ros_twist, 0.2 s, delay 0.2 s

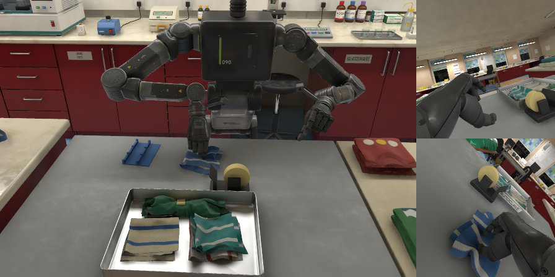R 371 -126 817, 1 0 -100, 99 10 1, 10, tips 15 28 124, 16 63 125, 6 44 73, -10 40 65, -21 39 59. L 480 194 966, 57 -53 -63, -74 0 -67, 37, tips 15 -11 124, 15 -83 125, 7 -43 74, -10 -40 66, -21 -39 59. Base. Camera 1451 -80 1520, -86 -2 -51, -2 100 0

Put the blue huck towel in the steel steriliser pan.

right_twist: {linear: {x: -0.039, y: 0.058, z: 0.000}, angular: {x: -0.01, y: 0.01, z: 0.09}}
right_gripper: {position: 0.012}
right_thumb: {thumb_x: 0.000, thumb_y: 0.000, thumb_z: 0.000}
right_index: {index_x: 0.000, index_y: 0.000, index_z: 0.000}
right_middle: {middle_x: 0.000, middle_y: 0.000, middle_z: 0.000}
right_ring: {ring_x: 0.000, ring_y: 0.000, ring_z: 0.000}
right_little: {little_x: 0.000, little_y: 0.000, little_z: 0.000}
left_twist: {linear: {x: 0.000, y: 0.002, z: -0.001}, angular: {x: 0.00, y: 0.00, z: 0.00}}
left_gripper: {position: 0.037}
left_thumb: {thumb_x: 0.000, thumb_y: 0.000, thumb_z: 0.000}
left_index: {index_x: 0.000, index_y: 0.000, index_z: 0.000}
left_middle: {middle_x: 0.000, middle_y: 0.000, middle_z: 0.000}
left_ring: {ring_x: 0.000, ring_y: 0.000, ring_z: 0.000}
left_little: {little_x: 0.000, little_y: 0.000, little_z: 0.000}
cmd_vel: {linear: {x: 0.000, y: 0.000}, angular: {z: 0.00}}
